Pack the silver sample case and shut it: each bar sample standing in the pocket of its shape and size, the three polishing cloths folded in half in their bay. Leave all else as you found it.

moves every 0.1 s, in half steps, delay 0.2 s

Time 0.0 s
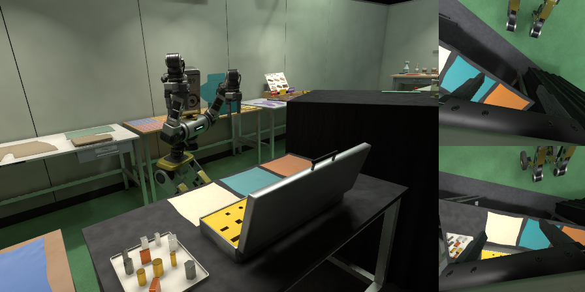C518 R451551536500600500549500587110e446531600 L516573607500600500549500587110e507543674

hold
R500496500 L500496500
R500486500e500486500 L500486500e500486500
R500472500e500468502 L500472500e502468502
R500458500e500458500 L500458500e500458500
R500448500e497458496 L500448500e497458496
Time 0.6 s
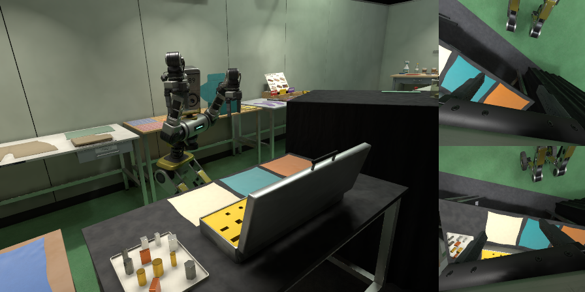C518 R451548536500600500549500587110e446528599 L516570607500600500549500587110e507540674

R500448500e485454494 L500446500e495460493
R500454500e486454498 L500454500e498460498
R500458500e498458500 L500460500e500458500
R500460500e506460501 L500462500e502458500
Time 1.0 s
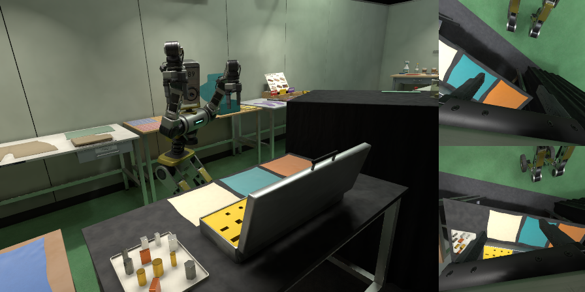C518 R451538536500600500549500587110e444520599 L516560607500600500549500587110e506534673

R500462500e506460501 L500462500e502458500
R500460500e500458500 L500460500e500458500
R500458500e500458500 L500458500e500458500
R500460500e504460500 L500458500e500458500
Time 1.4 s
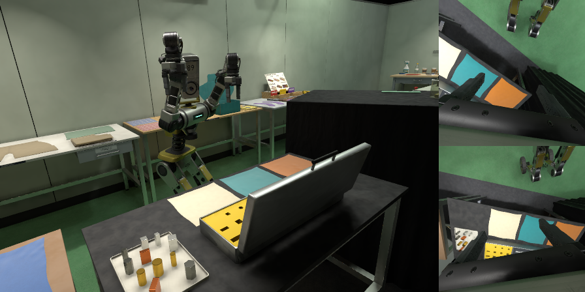C518 R451529536500600500549500587110e444511599 L516551607500600500549500587110e506524673

R500460500e504460500 L500460500e500458500
R500466500e510460503 L500466500e503458504
R500478500e509468507 L500478500e505464507
hold
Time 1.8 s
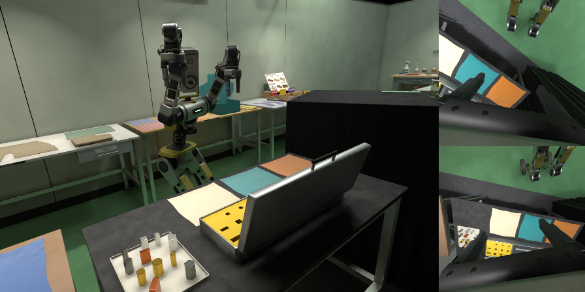C518 R451520536500600500549500587110e445502599 L516542607500600500549500587110e506515673

hold
hold
hold
hold
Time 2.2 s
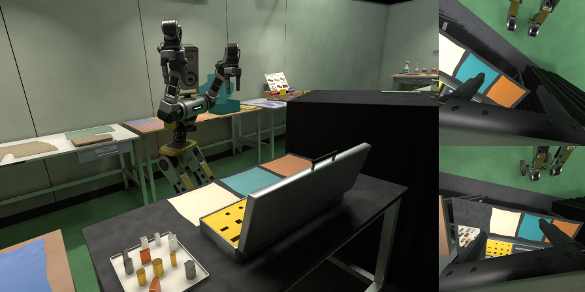C518 R451519536500600500549500587110e446498600 L516541607500600500549500587110e507511674

L504506517
L508514537
L515520560
L519526577
L518528583e531486594
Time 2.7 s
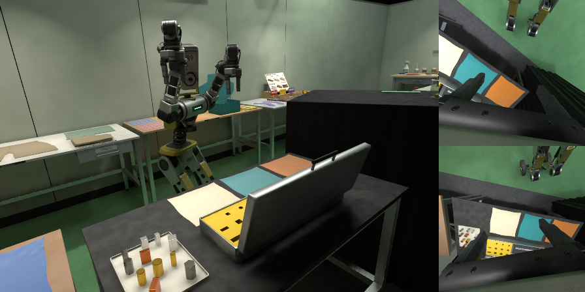C518 R451519536500600500549500587110e446498600 L517542611500600500549500587110e510509679

L518530583e523490591
L518530583e524498587
L520530583e524506585
L520530583e520512583
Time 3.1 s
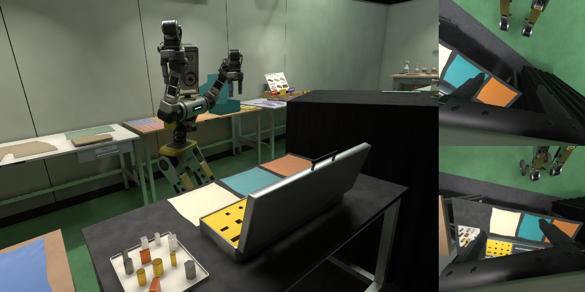C518 R451519536500600500549500587110e446498599 L521548628500600500549500587110e517506699

L520528583e516516583
L518528583
L518530581e525538580
L520530581e525546578
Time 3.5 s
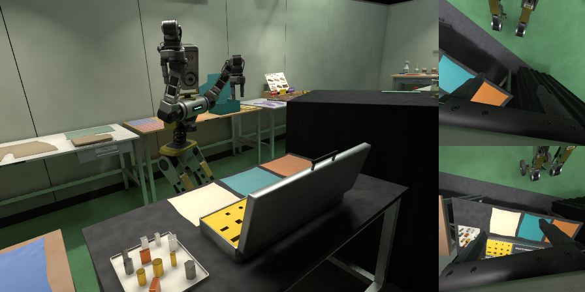C518 R451519536500600500549500587110e446498600 L525555646500600500549500587110e521509718

L520530583e515544578
L518528583e503542579
L518530583e499546576
L520530583e497550574
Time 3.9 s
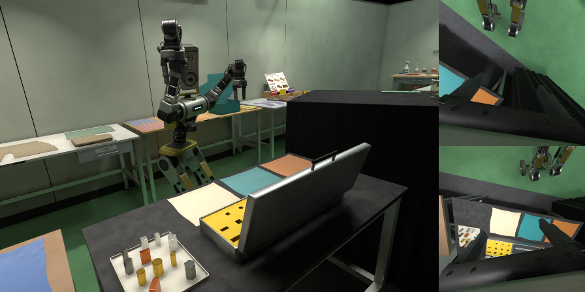C518 R451519536500600500549500587110e446498599 L530561664500600500549500587110e525517735

L520528581e493554572
L517526573e491554561
L515522562e490550549
L511516546e492538535
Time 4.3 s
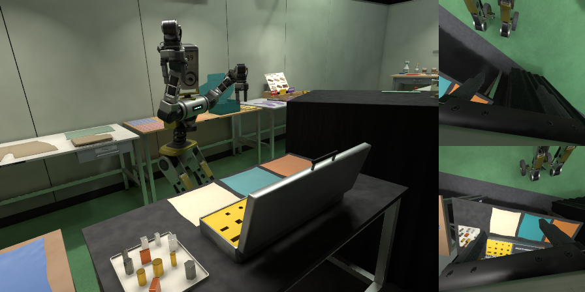C518 R451518536500600500549500587110e446498600 L534568682500600499549500587110e524529752

L506512533e495528524
L504508517e497512512
hold
L500500500
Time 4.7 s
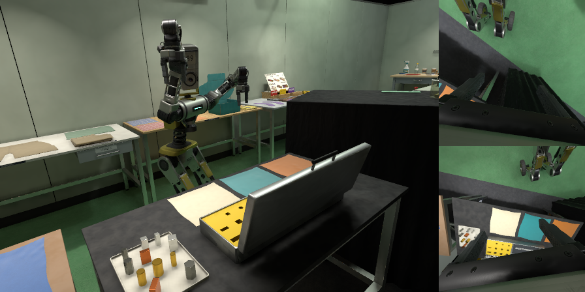C518 R451518536500600500549500587110e446499599 L536572693500600500549500587110e523538761

L500498500
hold
hold
R498504500500502500500
R498508498502504502500
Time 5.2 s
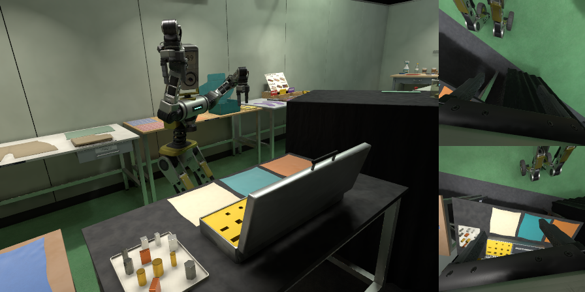C518 R451519536500600500549500587110e446498600 L536572693500600500549500587110e522538761

R496510498502506502500
R495514495502508502500
R495518495504510502500e519508496
R493520495503512504500e525512493
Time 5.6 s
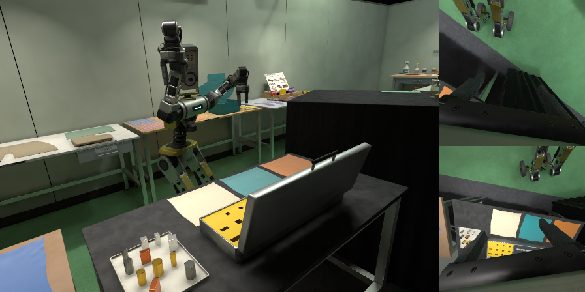C518 R450520536499600501552500585110e447499599 L536572693500600500549500587110e522538761

R493524495503514504500e523512495
R488526497503516506500e523512495
R486528496503518506500e527514495
R484530496503520506500e529516493
